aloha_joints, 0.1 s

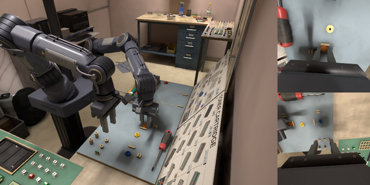R joints 27 28 27 83 -34 73 7, 502 -337 167, 0 0 -100, 0 -100 0, 40. L joints -25 82 28 39 -45 78 -41, 566 -147 34, 0 0 -100, -100 0 0, 20. Torso joints 517. Base. Camera 818 -738 636, -36 75 -55, 91 42 -2
[-0.438, 1.427, 0.482, 0.686, -0.792, 1.364, -0.710, 0.18, 0.475, 0.495, 0.468, 1.447, -0.598, 1.275, 0.126, 0.37, 0.517, 0.000, 0.000, 0.000]

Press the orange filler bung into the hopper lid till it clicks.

[-0.439, 1.419, 0.483, 0.690, -0.790, 1.369, -0.709, 0.00, 0.476, 0.495, 0.468, 1.448, -0.598, 1.275, 0.126, 0.37, 0.517, 0.000, 0.000, 0.000]
